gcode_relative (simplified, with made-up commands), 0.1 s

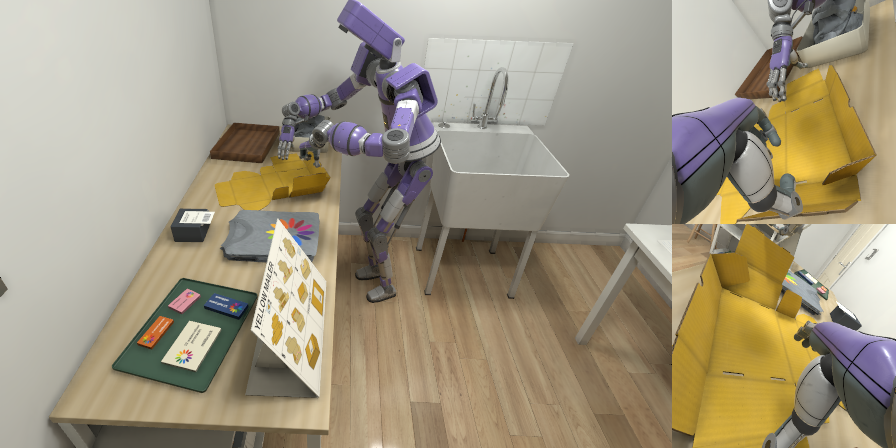R 465 -166 863, 6 13 -99, 42 90 14, 96, tips 15 -36 106, 22 130 107, 4 130 108, -13 131 104. L 431 131 965, 1 -4 -100, -35 93 -4, 24, tips 17 -20 107, 17 -75 108, 6 -43 75, -10 -40 66. Base. Camera 806 1618 1796, -25 -76 -60, -95 30 3

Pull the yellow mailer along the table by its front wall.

T2 G91 G1 X-1.7 Y-8.4 Z-2.7 A0.3 B0.0 C3.9 S24.6
